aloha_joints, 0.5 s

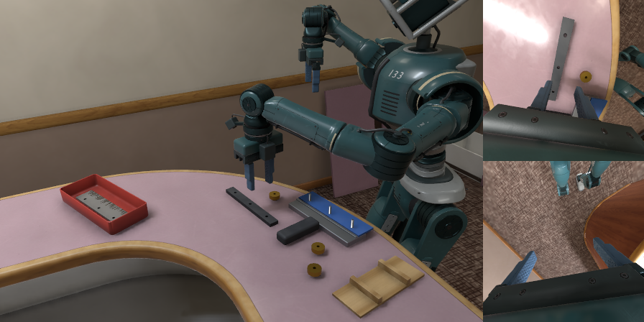R joints 128 52 -94 126 -56 97 -104, 304 -178 177, 0 0 -100, 0 100 0, 110. L joints 88 47 -74 84 -92 105 -22, 520 283 79, 0 -1 -100, -86 -51 1, 44. Torso joints 472. Base. Camera 584 1175 590, -2 -89 -45, -100 5 -5
[1.542, 0.818, -1.285, 1.467, -1.611, 1.829, -0.392, 0.40, 2.230, 0.907, -1.639, 2.203, -0.976, 1.692, -1.822, 1.00, 0.472, 0.000, 0.000, 0.000]

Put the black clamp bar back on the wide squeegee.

[1.505, 0.742, -1.310, 1.353, -1.661, 1.764, -0.438, 0.40, 2.229, 0.909, -1.640, 2.203, -0.976, 1.692, -1.824, 1.00, 0.472, 0.000, 0.000, 0.000]
